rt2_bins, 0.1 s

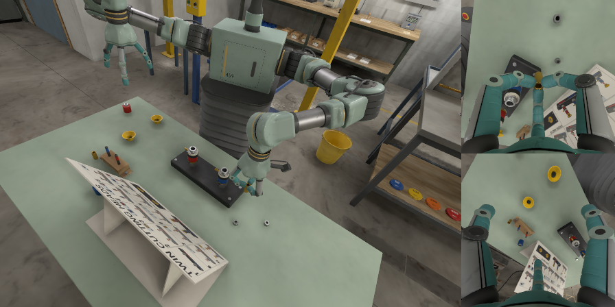R 345 -350 310, 0 0 -100, 0 100 0, 142, tips 0 -82 147, 71 41 147, -71 41 147. L 531 165 133, 0 0 -100, 75 66 0, 11, tips 0 14 131, 12 -6 132, -11 -6 132. Base. Camera 955 161 685, -70 -11 -71, -29 95 13

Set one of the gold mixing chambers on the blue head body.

0 128 128 128 128 128 128 0 128 128 128 128 128 128 128 128 128 120 113 134 128 128 128 255 128 128 128 128 128 128 128 128 128 128 128 128
